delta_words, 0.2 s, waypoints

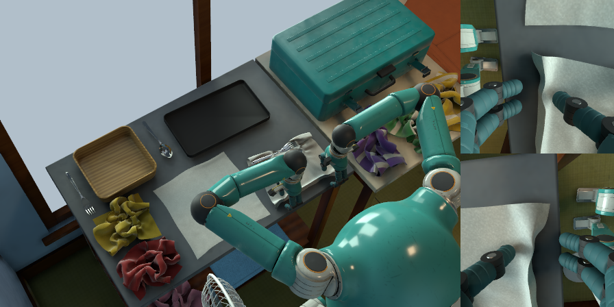R 372 1665 945, -1 100 0, 52 0 -85, 45, tips 0 -32 146, 12 31 146, -12 30 147. L 220 1664 854, 0 100 1, -52 -1 85, 31, tips 0 25 145, 12 -23 146, -12 -24 146. Base. Camera 2466, 2 85 52, 100 -2 0

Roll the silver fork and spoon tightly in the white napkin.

R up 1 near 1 open 1t500500500i500500500m500500500 L up 1 near 1 close 1t500499500i500500500m500501500 B500500500
